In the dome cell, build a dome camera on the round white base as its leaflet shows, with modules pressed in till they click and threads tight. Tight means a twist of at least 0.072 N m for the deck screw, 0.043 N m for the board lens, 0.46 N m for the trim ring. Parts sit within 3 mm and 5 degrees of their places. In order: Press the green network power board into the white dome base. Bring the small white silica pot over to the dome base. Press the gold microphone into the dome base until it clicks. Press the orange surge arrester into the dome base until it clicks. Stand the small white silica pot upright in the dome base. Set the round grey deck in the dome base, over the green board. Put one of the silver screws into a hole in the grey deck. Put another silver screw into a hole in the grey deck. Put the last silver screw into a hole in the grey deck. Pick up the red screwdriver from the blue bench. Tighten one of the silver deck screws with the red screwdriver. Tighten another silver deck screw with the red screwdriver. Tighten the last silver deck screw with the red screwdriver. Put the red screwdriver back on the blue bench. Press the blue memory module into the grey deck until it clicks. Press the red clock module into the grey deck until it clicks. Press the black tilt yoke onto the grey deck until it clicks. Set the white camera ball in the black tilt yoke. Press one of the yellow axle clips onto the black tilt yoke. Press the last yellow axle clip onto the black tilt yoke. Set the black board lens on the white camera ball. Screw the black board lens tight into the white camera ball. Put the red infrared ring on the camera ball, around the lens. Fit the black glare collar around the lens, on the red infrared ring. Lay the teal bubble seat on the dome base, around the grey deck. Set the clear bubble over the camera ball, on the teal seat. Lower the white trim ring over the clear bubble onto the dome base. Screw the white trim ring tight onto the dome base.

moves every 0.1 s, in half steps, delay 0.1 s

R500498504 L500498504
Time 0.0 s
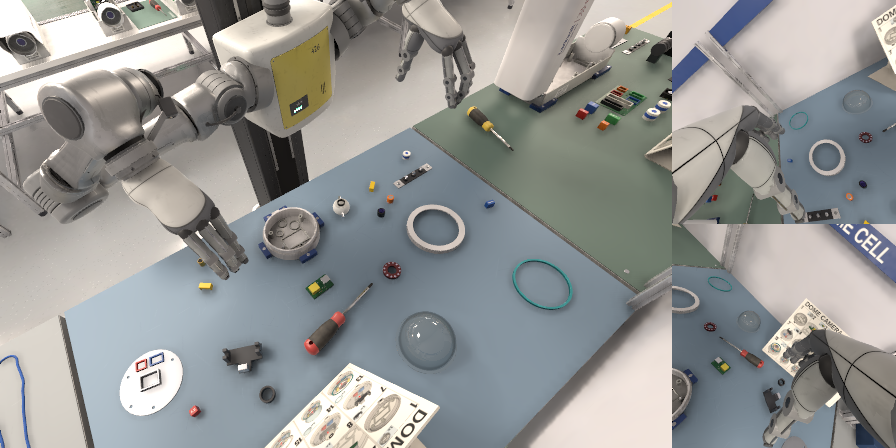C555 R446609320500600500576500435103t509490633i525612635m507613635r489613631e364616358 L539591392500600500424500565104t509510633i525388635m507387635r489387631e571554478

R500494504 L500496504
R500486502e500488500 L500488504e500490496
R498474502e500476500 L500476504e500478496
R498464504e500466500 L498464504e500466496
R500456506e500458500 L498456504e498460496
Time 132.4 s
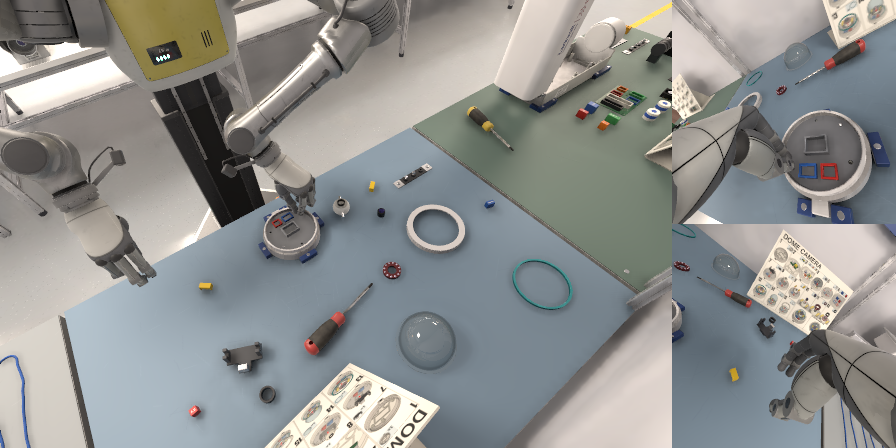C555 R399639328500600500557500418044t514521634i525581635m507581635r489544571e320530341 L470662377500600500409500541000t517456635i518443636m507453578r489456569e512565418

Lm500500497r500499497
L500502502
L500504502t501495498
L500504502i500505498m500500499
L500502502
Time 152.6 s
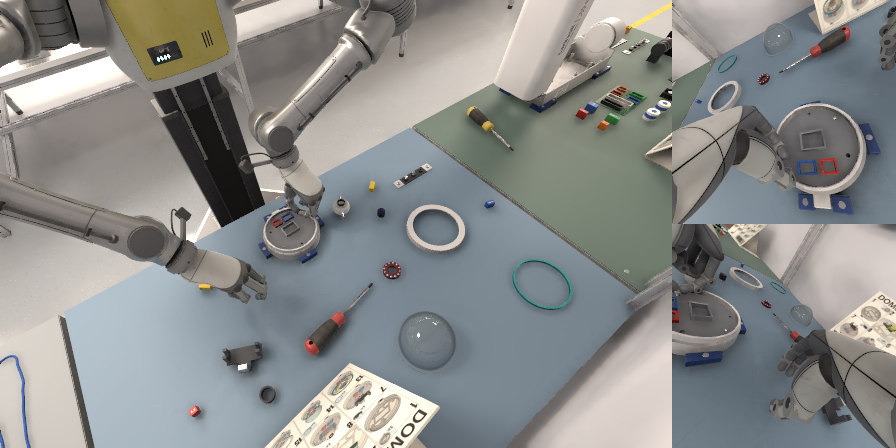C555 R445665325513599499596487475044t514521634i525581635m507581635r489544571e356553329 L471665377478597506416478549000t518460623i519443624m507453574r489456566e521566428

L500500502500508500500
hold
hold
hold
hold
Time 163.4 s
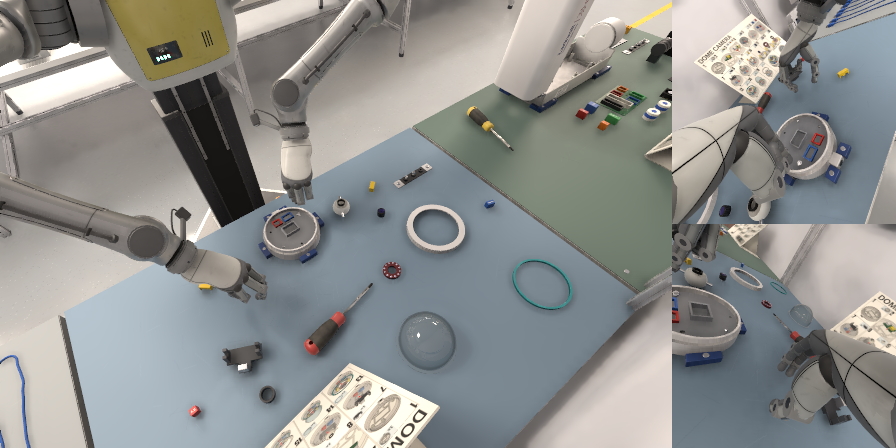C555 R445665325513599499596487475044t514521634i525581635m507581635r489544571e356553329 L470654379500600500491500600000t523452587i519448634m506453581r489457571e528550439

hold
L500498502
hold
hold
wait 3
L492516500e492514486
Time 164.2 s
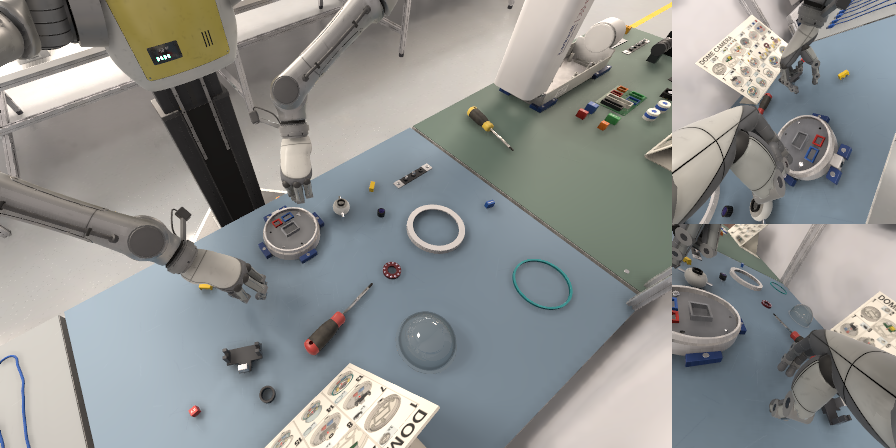C555 R445665325513599499596487475044t514521634i525581635m507581635r489544571e356553329 L470653379500600500491500600000t523452587i519448634m506453581r489457571e528549439

L486532496e488528476
L486540494
L490536496
L494526500
L496514502
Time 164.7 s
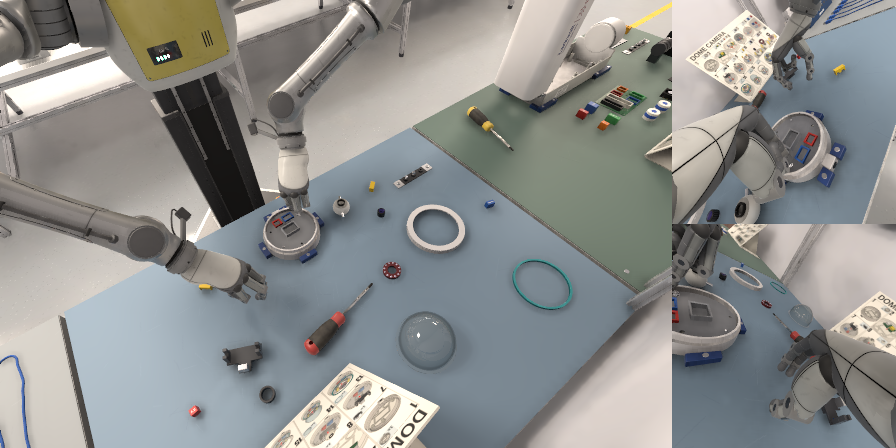C555 R445665325513599499596487475044t514521634i525581635m507581635r489544571e356553329 L468660377500600500491500600000t523452587i519448634m506453581r489457571e526555435

L498506504
L500504502
L502502502
L502502502
L504500502
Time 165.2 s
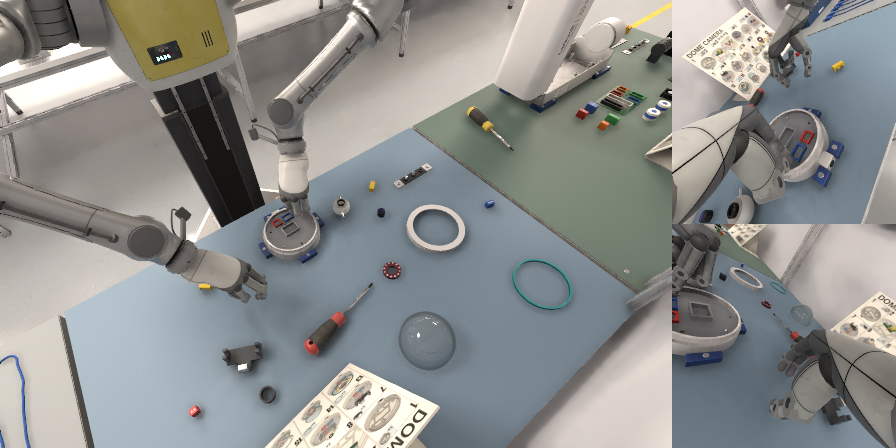C555 R445665325513599499596487475044t514521634i525581635m507581635r489544571e356553329 L467663377500600500491500600000t523452587i519448634m506453581r489457571e526558434

L504498502
L504498502
L504498502
L504496502
L504496502
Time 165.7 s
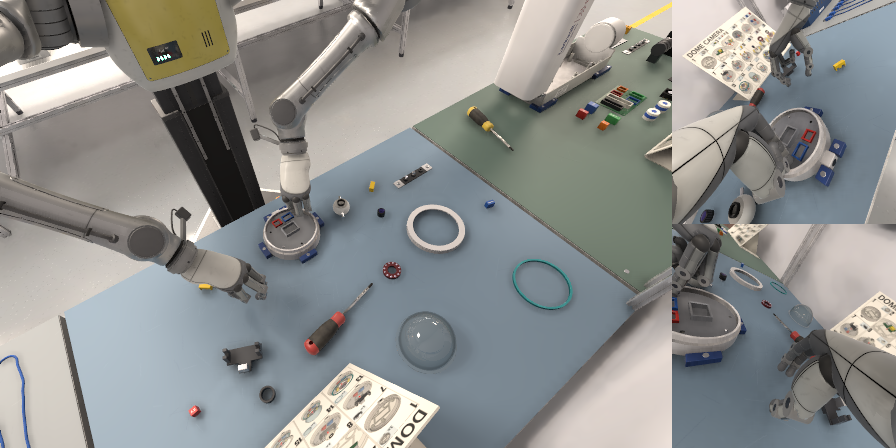C555 R445665325513599499596487475044t514521634i525581635m507581635r489544571e356553329 L468663377500600500491500600000t523452587i519448634m506453581r489457571e526557435

L504496502
L506496502
hold
L504498502
L504498502
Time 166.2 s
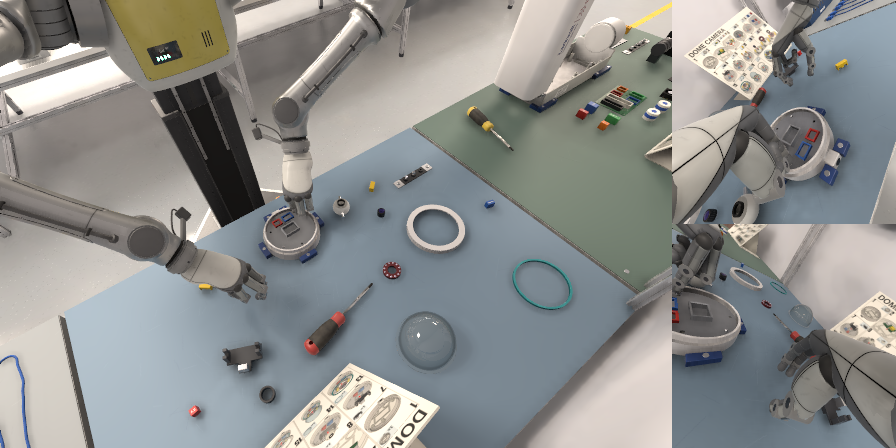C555 R445665325513599499596487475044t514521634i525581635m507581635r489544571e356553329 L470662377500600500491500600000t523452587i519448634m506453581r489457571e527557436

L506498504
Li500501500
hold
Li500499500
Li500499500
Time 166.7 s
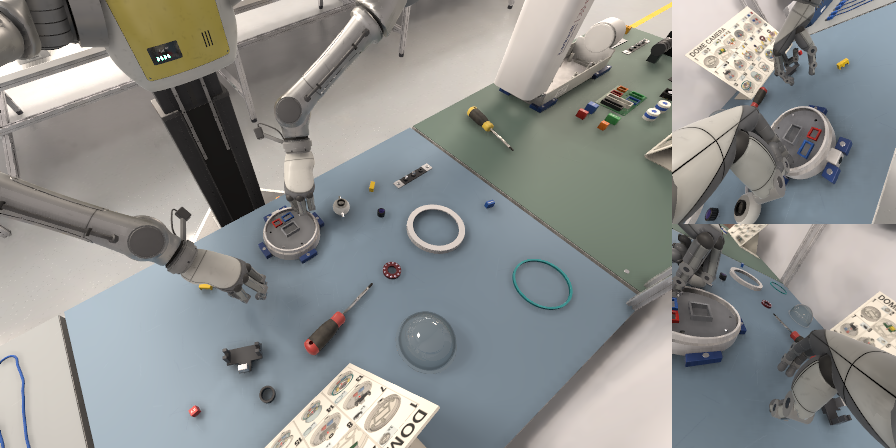C555 R445665325513599499596487475044t514521634i525581635m507581635r489544571e356553329 L471662377500600500491500600000t523452587i519449634m506453581r489457571e527556436

L498498502
hold
Li499497501
Li500498501
L500498502
L500496502
L500488502
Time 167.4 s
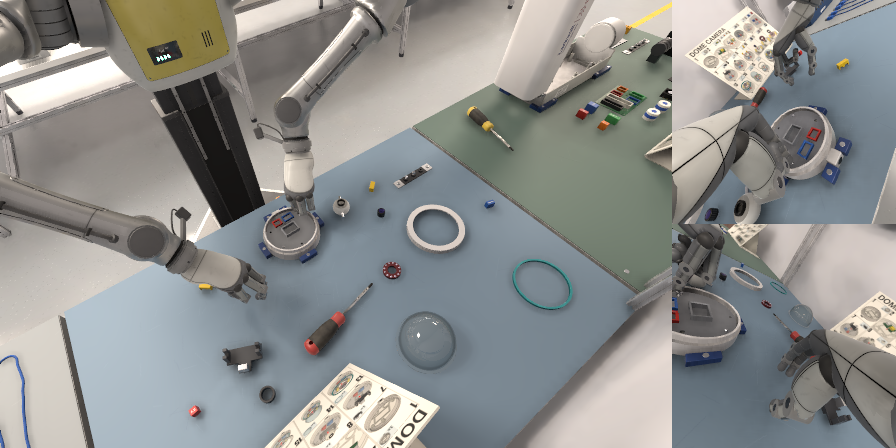C555 R445665325513599499596487475044t514521634i525581635m507581635r489544571e356553329 L471662377500600500491500600000t523452587i519449634m506453581r489457571e527556436

L498478502
L498466504
L498456504
L498456502
L498466502
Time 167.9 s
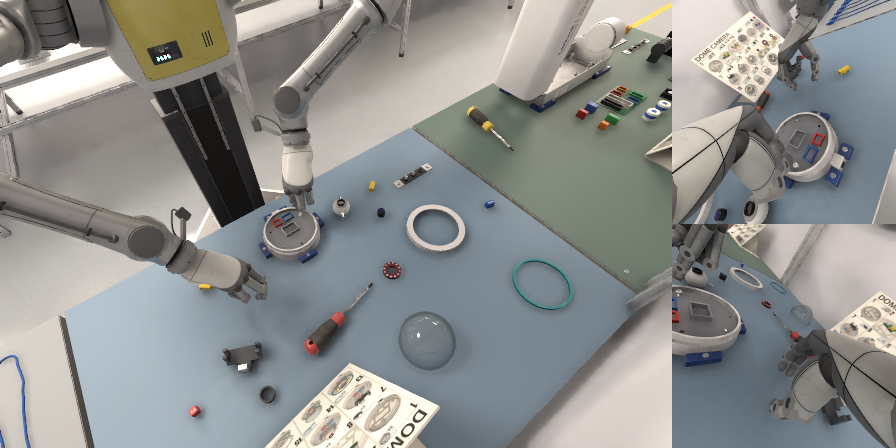C555 R445665325513599499596487475044t514521634i525581635m507581635r489544571e356553329 L470656377500600500491500600000t523452587i519448635m506453581r489457571e527551437

L498480502
L500492502
hold
hold
hold
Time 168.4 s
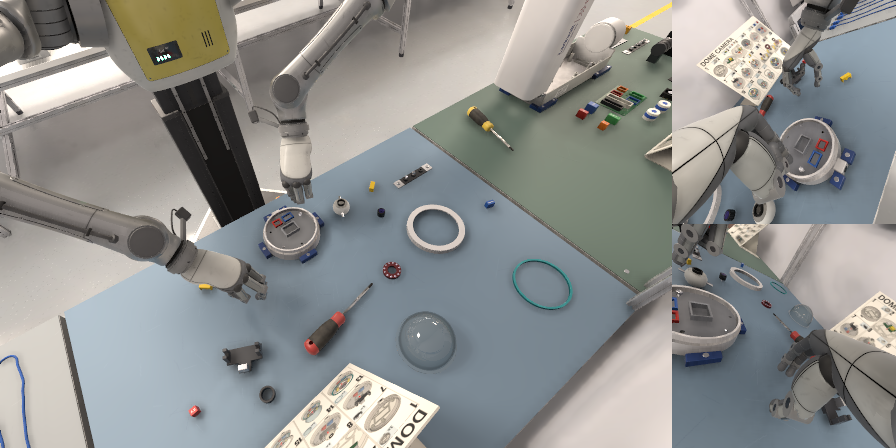C555 R445665325513599499596487475044t514521634i525581635m507581635r489544571e356553329 L470651377500600500491500600000t523452587i519448635m506453581r489457571e527547438

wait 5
Lt500500502i499498501
Lt498501517i497484504
Lt494517539i497463504
Lt488546544i497451501
Lt489551529i500453496
Lt492541509
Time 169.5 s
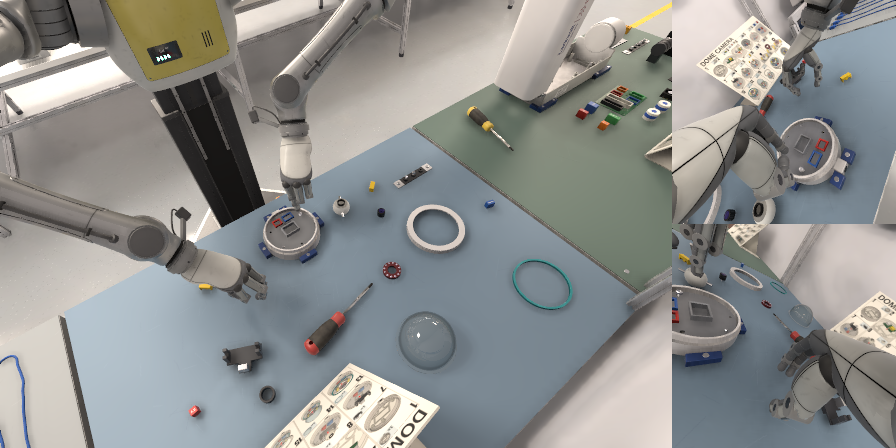C555 R445665325513599499596487475044t514521634i525581635m507581635r489544571e356553329 L470651377500600500491500600016t516467625i516418639m506453581r489457571e527547438

Lt497520499
Li500493498
hold
L508498506500498500500t501496500i500501500
L526500516500496500500t501492501i499507501
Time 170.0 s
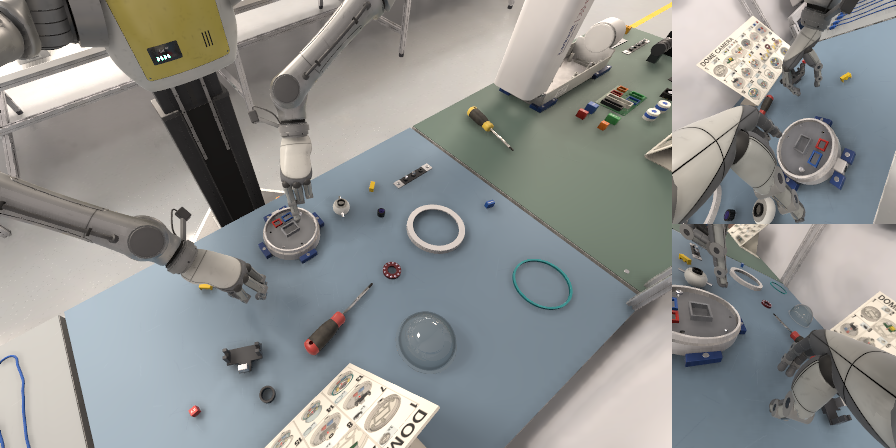C555 R445665325513599499596487475044t514521634i525581635m507581635r489544571e356553329 L470651377500600500491500600072t509509633i517389635m506453581r489457571e527547438

L550502528500494500500t502490501i500510501
L576506540500492500500t502490500i500510500e532490560
L596508548500490500500t501490500i500510500e536486576
L606506554500490500500t502491500i500510500e536488588
L608506556500490500500t502491500i500510500e532488590
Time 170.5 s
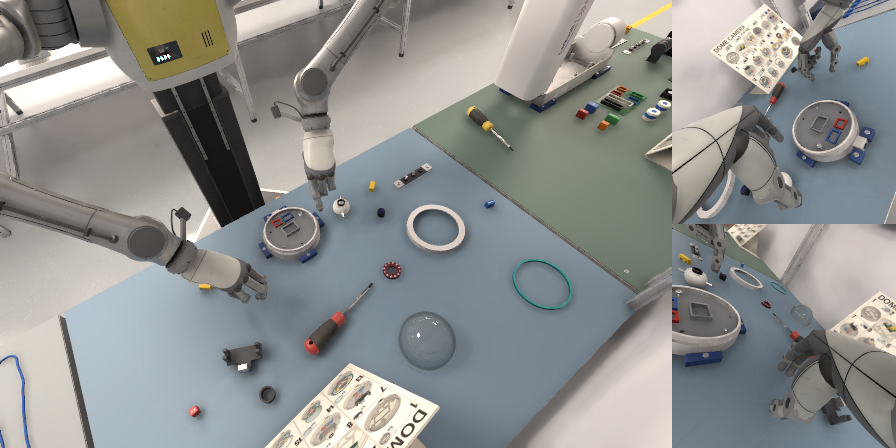C555 R445665325513599499596487475044t514521634i525581635m507581635r489544571e356553329 L486652384500600500485500599052t511495634i516403636m506453581r489457571e534545451

L608508556500490500500t502490500i500510500e526488588
L608508554500488500500t502491500i500510500e518488580
L608508554500488500500t502491500i500510500
L606506554500490498500t501492500i500511500
L606508554500490498500t501493500i500511500e508498568
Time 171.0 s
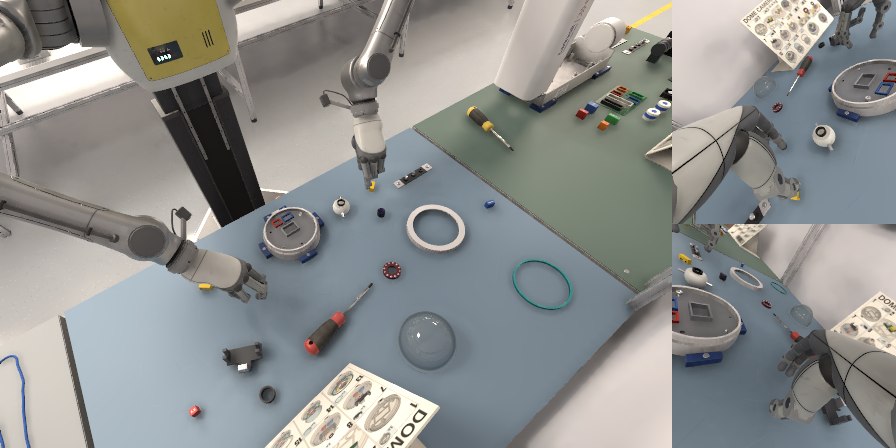C555 R445665325513599499596487475044t514521634i525581635m507581635r489544571e356553329 L514654398499600500476500597030t513482634i516418636m506453580r489457571e541542475

L598506550500490500500t501492500i500509500e504498556
L588506544502490500500t502491500i500507499e500494536
L572504534500492500500t500497500i500505499e500498526
L556502528500494500500t501486496i502518494m500500498r500500498e500500520
L540500522500496500500t500499500i500502500m501500500r499500500
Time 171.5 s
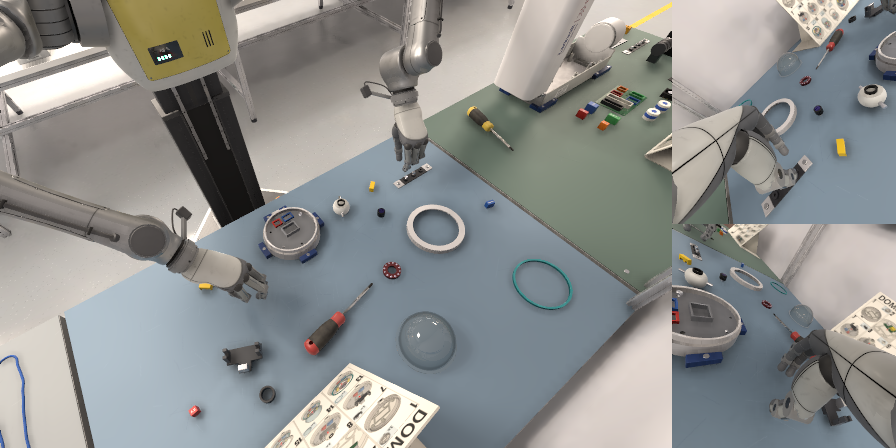C555 R445665325513599499596487475044t514521634i525581635m507581635r489544571e356553329 L539657410499600500468500595012t515470634i517431635m506453580r489457571e542540490

L524500514500496498500t500498500m500500501r500500501
L512498508m500500501r500500501
Lt501487496i502513496m500500498r500499498
Lt500501500i500498500m500500499r500499500
Lt499501501i499496501r500500501
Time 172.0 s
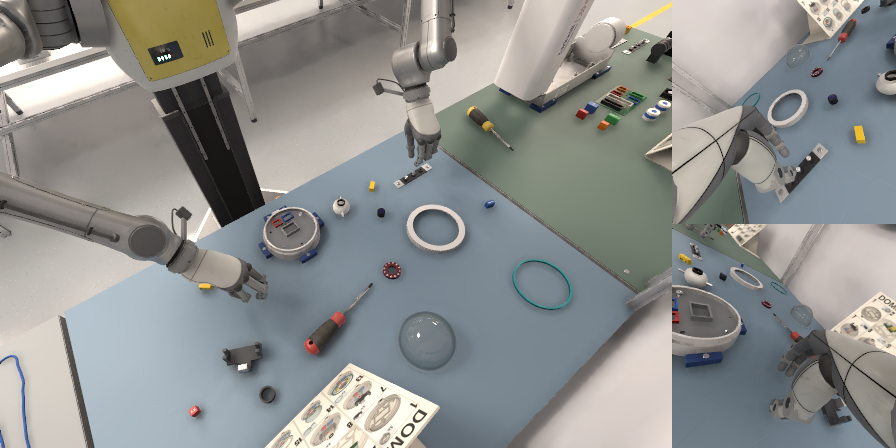C555 R445665325513599499596487475044t514521634i525581635m507581635r489544571e356553329 L546657414500600500465500594004t516465633i517437635m507453580r489457571e541540493

Lm500500501r500501501
hold
hold
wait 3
L494500500
hold
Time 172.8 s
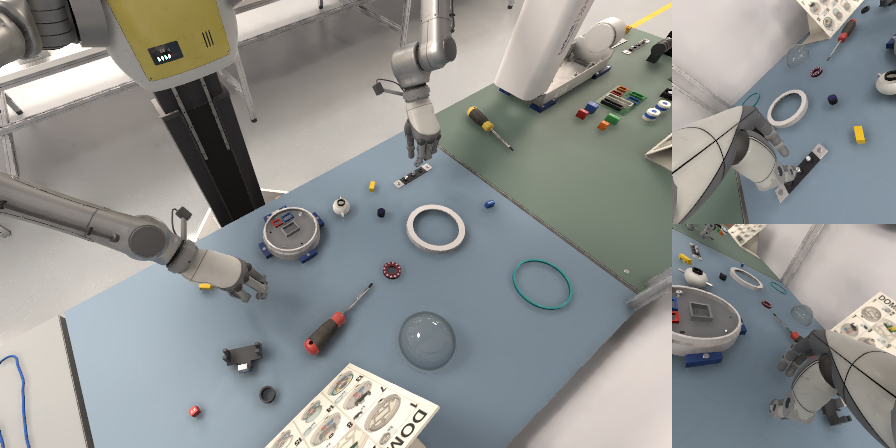C555 R445665325513599499596487475044t514521634i525581635m507581635r489544571e356553329 L546657414500600500465500594007t516466634i517433635m507453580r489457571e541540493

L496498500
hold
hold
L486514490
L476532480
L478542480
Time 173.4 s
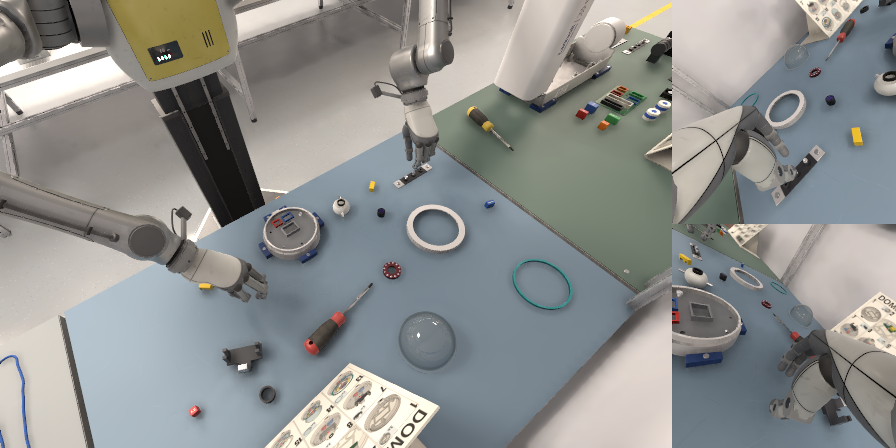C555 R445664325513599499596487475044t514521634i525581635m507581635r489544571e356553329 L544659412500600500465500594007t516466634i517433635m507453580r489457571e542542493

L486542486500500500500
L492534496
L496524502
L498510502
L498502502
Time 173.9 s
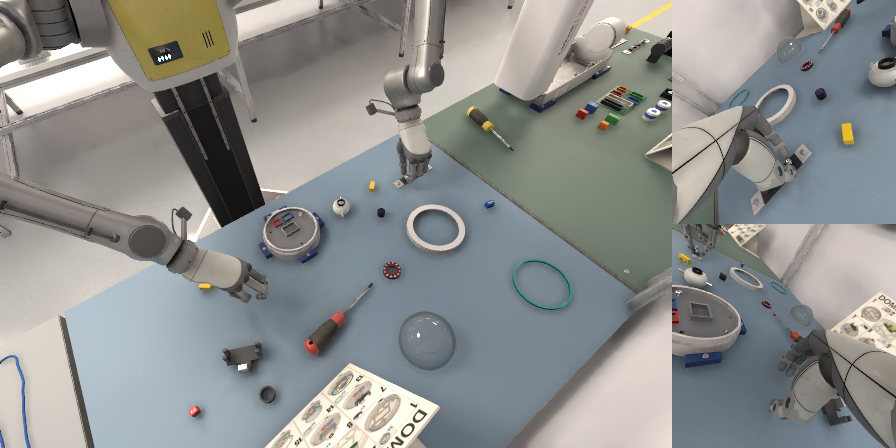C555 R445665325513599499596487475044t514521634i525581635m507581635r489544571e356553329 L542669410500600500465499594007t516466634i517433635m507453580r489457571e544551489

hold
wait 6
Lt500496500i500503500
Lt501495500i501505500
Lt501495500
Lt501495500i501505500
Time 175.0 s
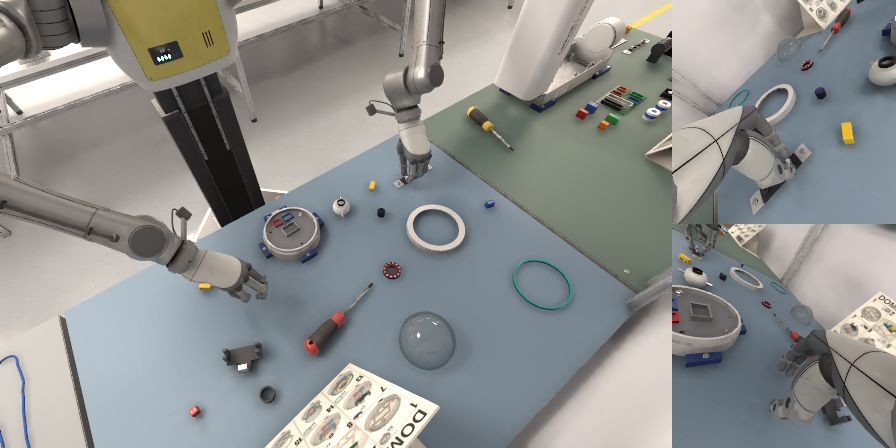C555 R445665325513599499596487475044t514521634i525581635m507581635r489544571e356553329 L542669410500600500465500594000t517462634i517437636m507453580r489457571e544552489

Li500505500
Lt500499499i500502499
Lt500497498i500504498m500500498r500499498
Lt500496498m500500496r500500497
Lt501494499i501505499r500500497
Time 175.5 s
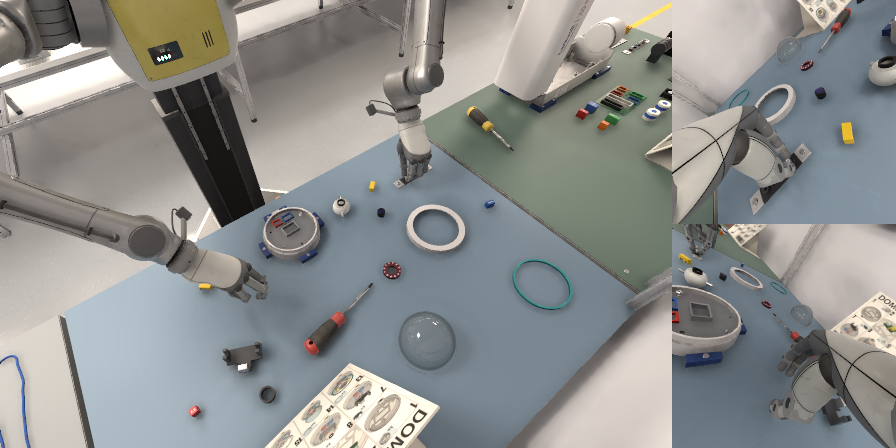C555 R445665325513599499596487475044t514521634i525581635m507581635r489544571e356553329 L542669410500600500465500594000t517461634i517439635m507453579r489456570e544552489

Lm500500497r500500497
Lt500495499m500500497
Lt500495499r500499498
hold
hold
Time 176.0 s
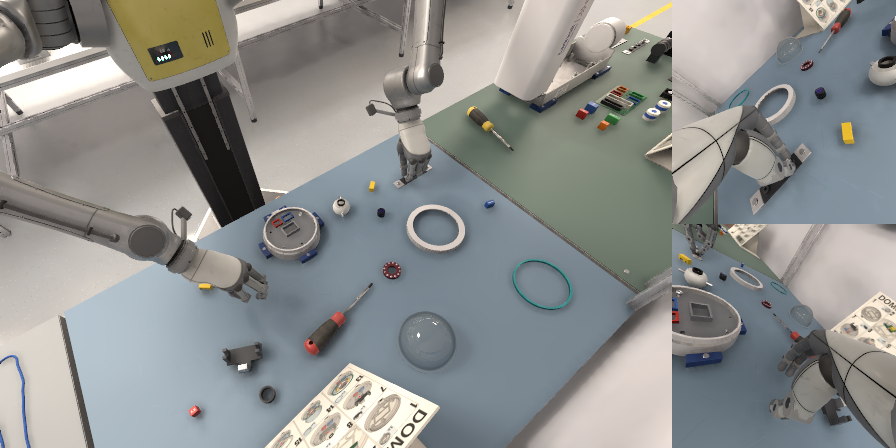C555 R445665325513599499596487475044t514521634i525581635m507581635r489544571e356553329 L542669410500600500465500594000t517460634i518439636m507453574r489456566e544552489

L498496500
L498494500
hold
L496494502
hold
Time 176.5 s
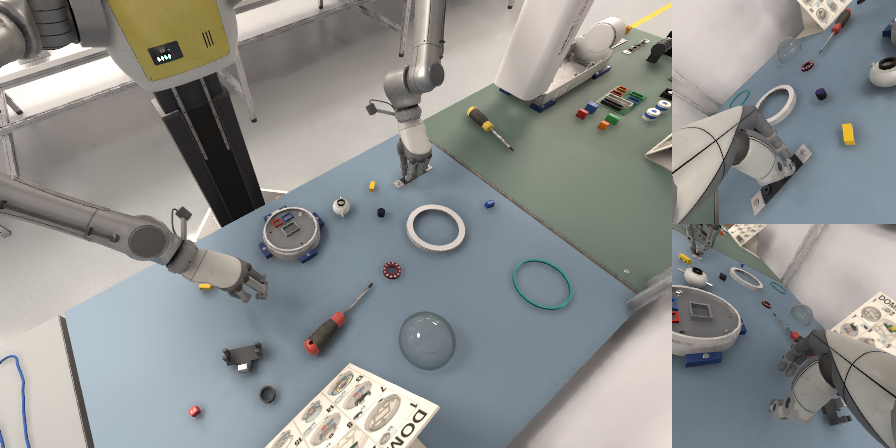C555 R445665325513599499596487475044t514521634i525581635m507581635r489544571e356553329 L542668409500600500465500594000t517460635i518439636m507453574r489456566e544552489

hold
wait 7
L498496502
L498488502
L496478500
L490462496
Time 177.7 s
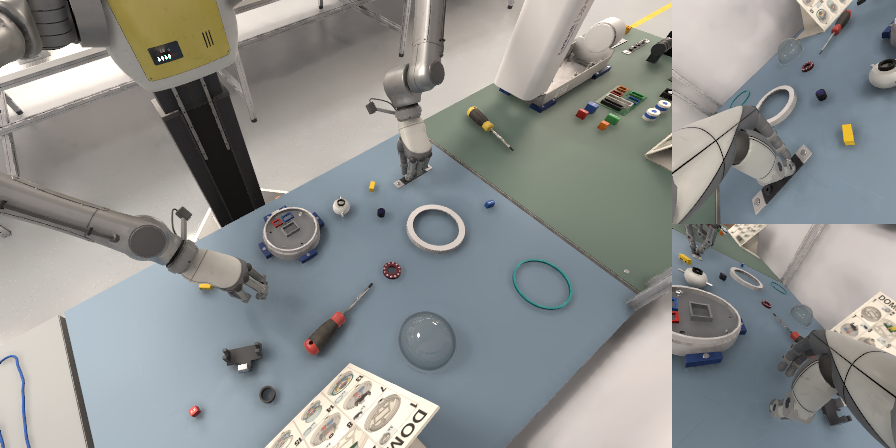C555 R445665325513599499596487475044t514521634i525581635m507581635r489544571e356553329 L542666410500600500465500594000t517460635i518439636m507453574r489456566e543550490

L478448492500502500500
L450448478500504500500
L422458464502504500500e496484464
L406474454502506500500e498496446
L400484450500506500500e496508432
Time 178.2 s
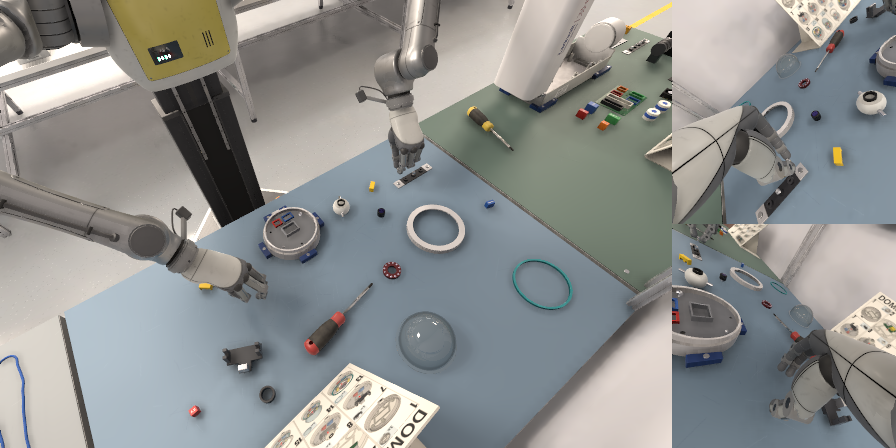C555 R445664325513599499596487475044t514521634i525581635m507581635r489544571e356553329 L533656405500600500467500594000t517460635i518439636m507453574r489456566e542544488

L398492450500506500500
L398494450500508500500
L398498450500508500500
L398498450498506500500
L398498452498506500500e478522410
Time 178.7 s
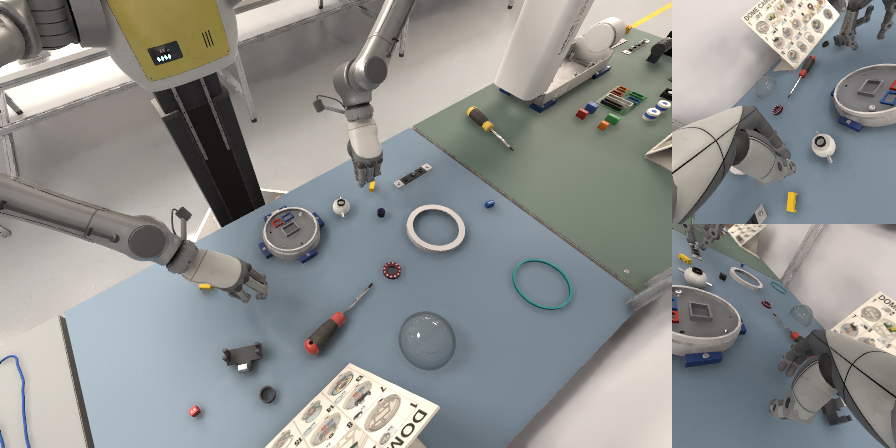C555 R445665325513599499596487475044t514521634i525581635m507581635r489544571e356553329 L507654392500600501473499596000t517460635i518439636m507453574r489456566e541548470

L398498452500508500500e470522406
L398498450500508500500e462520402
L400500452498506500500e458520406
L400498452498506500500e452520408
L400500452500506500500
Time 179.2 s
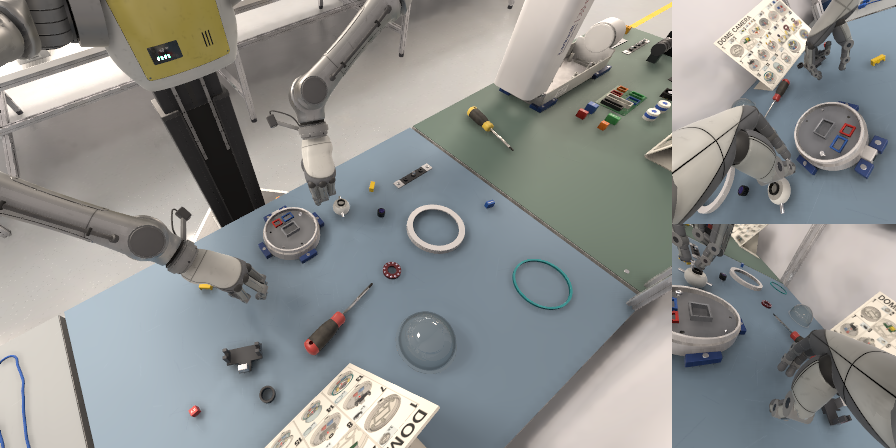C555 R445665325513599499596487475044t514521634i525581635m507581635r489544571e356553329 L478654377500600500479500598000t517460635i518439636m507453574r489456566e530554441

L408502456500506500500
L418504462498506500500
L434506470
L450508478498504500500
L468510486
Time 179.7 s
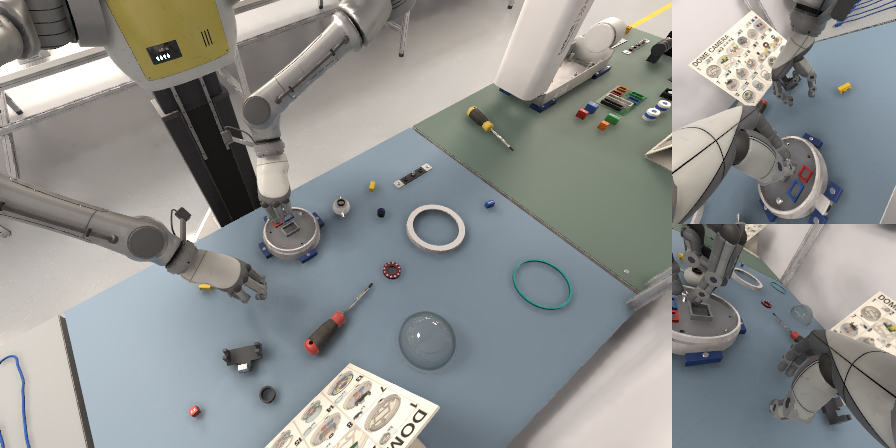C555 R445665325513599499596487475044t514521634i525581635m507581635r489544571e356553329 L457655367500600500483500599000t517460635i518439636m507453574r489456566e519559426

L484510494
L494506500
hold
hold
hold
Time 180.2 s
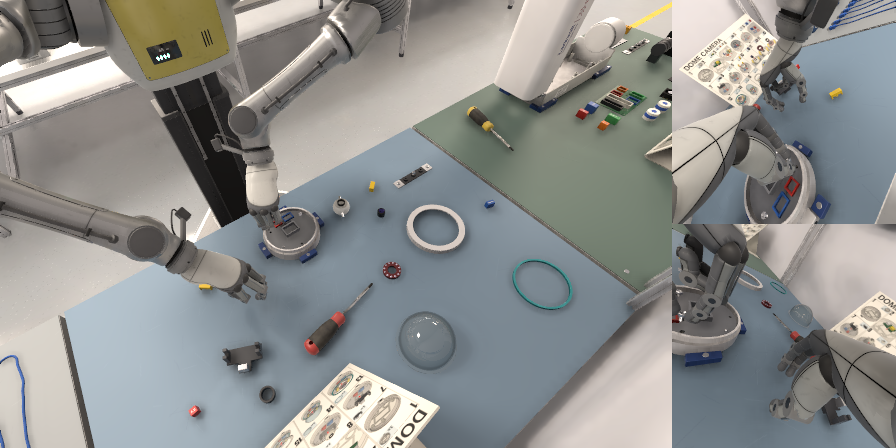C555 R445665325513599499596487475044t514521634i525581635m507581635r489544571e356553329 L453657364500600500485500599000t517460635i518439636m507453574r489456566e516561422

hold
L502498504
L504498504
hold
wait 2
L500510502
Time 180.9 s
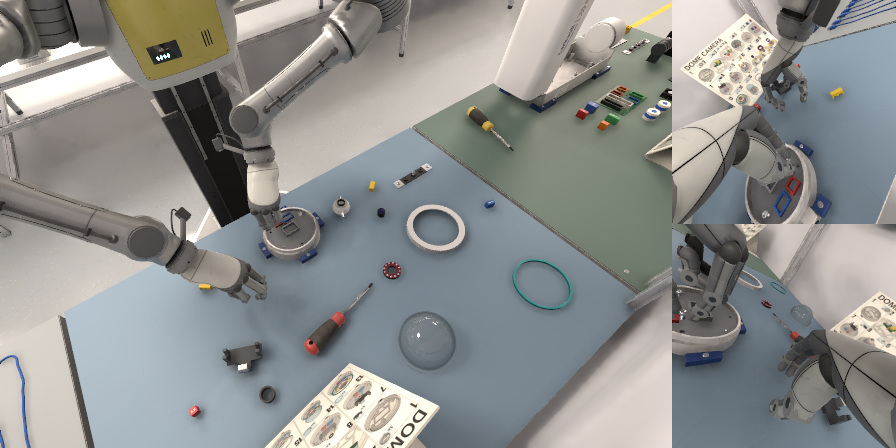C555 R445665325513599499596487475044t514521634i525581635m507581635r489544571e356553329 L453657364500600500485500599000t517460635i518439636m507453574r489456566e516561423

L500520502
L502522502
L502514502
L502506502
L500502504
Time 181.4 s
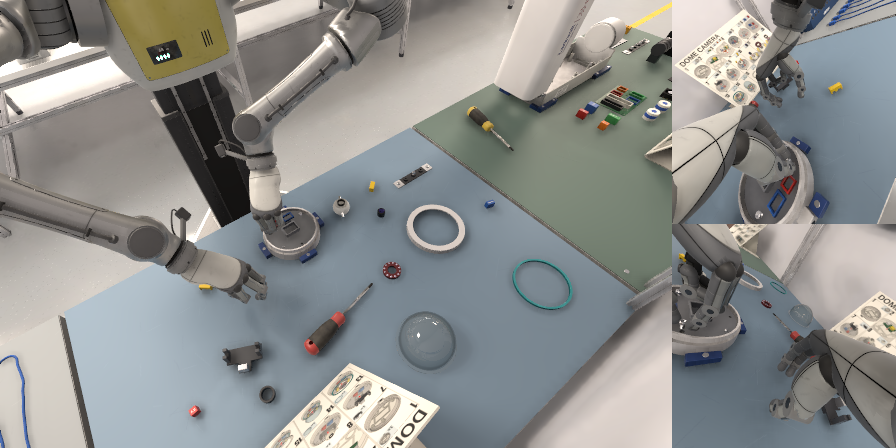C555 R445665325513599499596487475044t514521634i525581635m507581635r489544571e356553329 L453662364500600500485500599000t517460635i518439636m507453574r489456566e516564422

hold
hold
L500498502
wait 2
L500498502
L500500500
hold
L500502502
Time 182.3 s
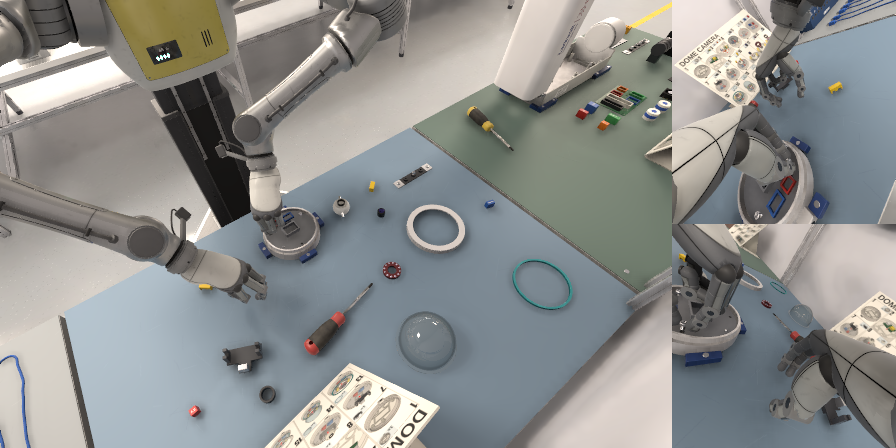C555 R445665325513599499596487475044t514521634i525581635m507581635r489544571e356553329 L453662364500600500485500599000t517460635i518439636m507453574r489456566e516565422

hold
L500502502
L500502502
L500502504
L500502504
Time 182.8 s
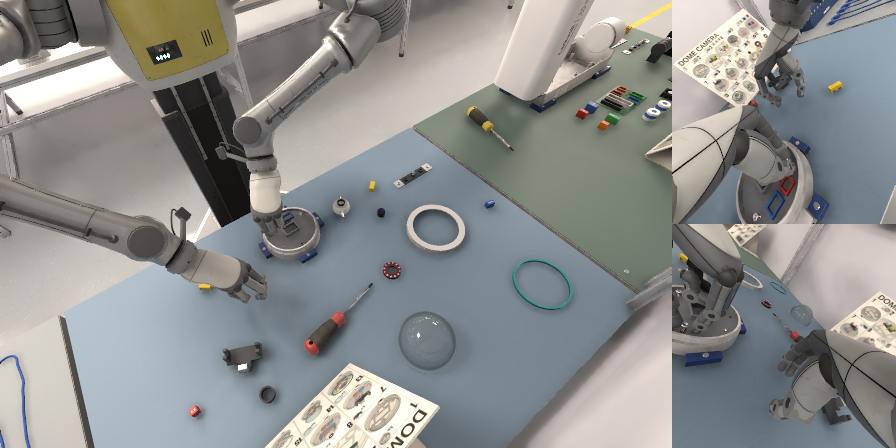C555 R445665325513599499596487475044t514521634i525581635m507581635r489544571e356553329 L453663364500600500485500599000t517460635i518439636m507453574r489456566e516565422

hold
hold
hold
hold
hold
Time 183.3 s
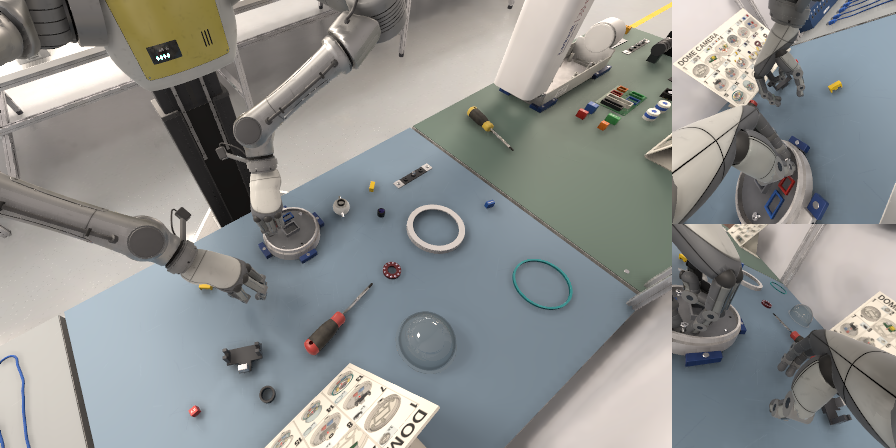C555 R445665325513599499596487475044t514521634i525581635m507581635r489544571e356553329 L453663364500600500485500599000t517460635i518439636m507453574r489456566e516566422

L500498502
L500496504
hold
hold
L500500504
